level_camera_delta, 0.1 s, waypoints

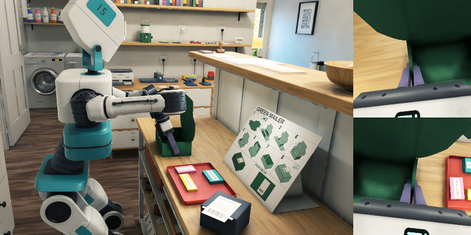R 15 570 1323, 37 92 8, 20 0 -98, 9. L -28 569 1534, 37 92 9, 20 1 -98, 9. Base. Camera 1400, 1 29 96, 100 -3 0

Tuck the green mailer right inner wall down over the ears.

R506500467499501500491 L507500466501501500491 B500500500
